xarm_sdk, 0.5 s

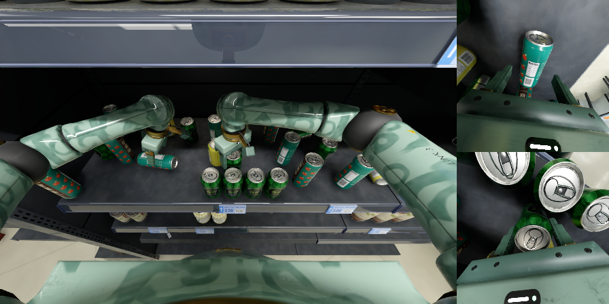R 413 -14 95, 0 0 -100, -64 77 0, 65. L 453 265 85, 6 34 -94, -99 16 0, 82. Base. Head 0 50. Camera 89 0 524, 64 0 -77, 0 -100 0
right.set_servo_cartesian([413.2, -14.4, 94.8, -179.9, 0.0, -140.1])
right.set_gripper_position(505)
left.set_servo_cartesian([452.9, 264.8, 84.7, 180.0, 20.2, -99.3])
left.set_gripper_position(636)
base.move(0.0, 0.0, 0.0)
head.move(0.0, 50.0)

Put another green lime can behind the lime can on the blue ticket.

right.set_servo_cartesian([412.1, -14.3, 87.7, -179.9, 0.0, -140.1])
right.set_gripper_position(425)
left.set_servo_cartesian([454.0, 263.0, 54.0, 180.1, 20.2, -99.3])
base.move(-0.1, 0.1, 0.0)
head.move(-0.1, 50.0)
